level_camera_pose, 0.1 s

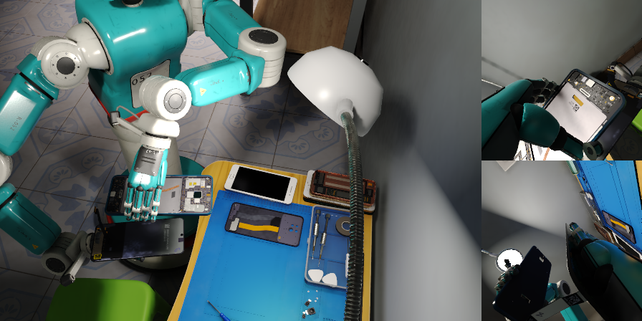R -192 612 351, 47 -89 0, 88 47 3, 19, tips 37 69 49, 18 95 64, 2 101 67, -12 96 64, -26 82 55. L -160 538 372, -20 98 -4, 14 7 99, 63, tips 17 11 77, 14 -70 80, 2 -66 85, -9 -65 81, -24 -81 57. Camera 782, 0 77 64, 100 0 0
R452653338547411500588547503019t500500500i500500500m500500500r500500500l500500500 L460635343480598496514507599063t500500500i500500500m500500500r500500500l500500500

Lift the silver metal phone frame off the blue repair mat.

R457653340547412500588547503020l500500501 L456634344481598495510507599055t494496500i500511502m501509500r501509501l500501501
